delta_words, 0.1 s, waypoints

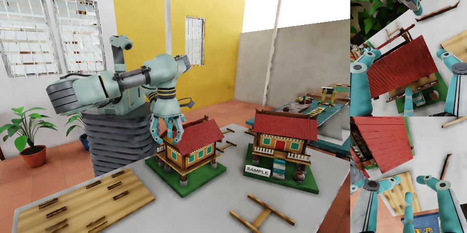R -30 273 549, 0 100 1, -16 1 -99, 40, tips 0 -28 146, 24 14 147, -25 14 146. L -28 301 710, 44 70 -56, -79 1 -61, 129, tips 0 73 146, 63 -36 147, -63 -36 147. Base. Camera 530, -1 33 94, 100 2 0

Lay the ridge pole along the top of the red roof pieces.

R left 1 down 16 near 22 cw 14 close 1t500500501i500500500m500499501 L right 4 up 12 away 43 tipaway 0 open 1t500500500i499500501m500500500 B500500501
